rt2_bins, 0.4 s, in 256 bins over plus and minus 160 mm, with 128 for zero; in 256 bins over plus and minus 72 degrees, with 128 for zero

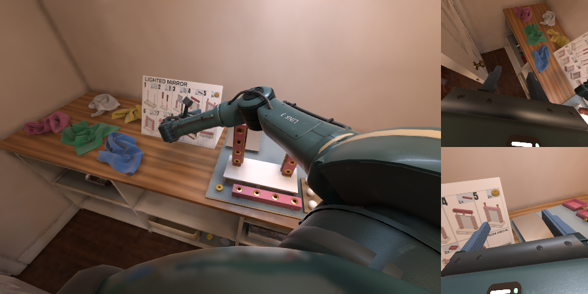R 618 -358 214, 32 -93 -20, -92 -36 18, 110. L 460 272 491, 70 6 -71, 9 -100 0, 54. Base. Head -35 44. Camera 97 -47 611, 59 -41 -70, -57 -82 0

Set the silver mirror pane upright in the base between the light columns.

0 112 116 92 108 181 128 1 128 128 128 128 128 128 129 128 128 128 128 128
